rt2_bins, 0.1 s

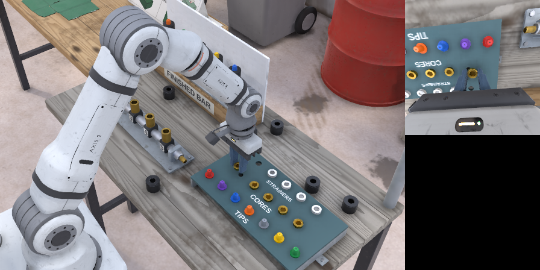R 556 6 74, 0 0 -100, -6 100 0, 23. Base. Camera -29 -668 1048, 41 59 -70, 82 -58 -1

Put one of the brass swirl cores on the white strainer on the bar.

0 125 145 132 128 128 128 254 128 128 128
